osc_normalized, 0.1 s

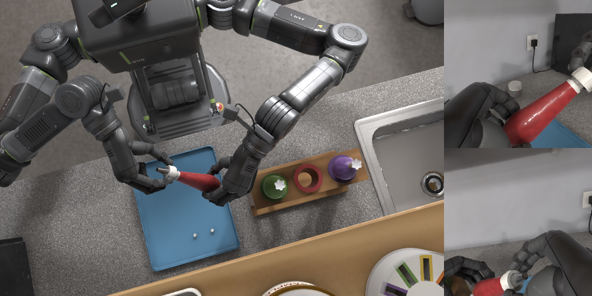R 459 -9 1190, 35 68 -65, 93 -32 16, 22, tips 15 27 124, 24 64 125, 6 64 126, -10 43 56, -22 42 51. L 499 71 1110, -3 -65 -76, -92 32 -24, 30, tips 14 -26 124, 21 -73 125, 4 -70 125, -13 -60 124, -27 -60 109. Base. Camera 563 91 1913, -17 4 -99, 26 97 -1

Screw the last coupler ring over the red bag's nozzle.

[-0.001, 0.003, -0.001, 0.131, 0.231, -0.210, 0.85, 0.000, 0.000, 0.000, 0.000, 0.000, 0.000, 0.000, 0.000, 0.000, 0.000, 0.000, 0.000, 0.000, 0.000, 0.000, 0.000, 0.000, 0.000, 0.000, 0.000, 0.000, 0.68, 0.000, 0.000, 0.000, 0.000, 0.000, 0.000, 0.000, 0.000, 0.000, 0.000, 0.000, 0.000, 0.000, 0.000, 0.000, 0.000, 0.000, 0.000]
